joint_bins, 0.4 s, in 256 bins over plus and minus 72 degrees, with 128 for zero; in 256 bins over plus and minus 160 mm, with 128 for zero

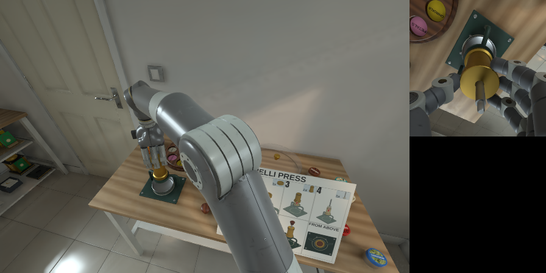R joints -51 31 -7 73 -23 91 172, 491 449 206, -1 0 -100, -91 -41 0, 52, tips 0 -36 176, 30 26 176, 0 40 178, -30 26 176. Torso joints 622. Base. Camera 26 170 723, 77 12 -62, 15 -99 0

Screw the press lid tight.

106 132 92 128 146 131 127 63 128 128 128 128 128 128 128 128 128 128 128 128 127 128 128 128
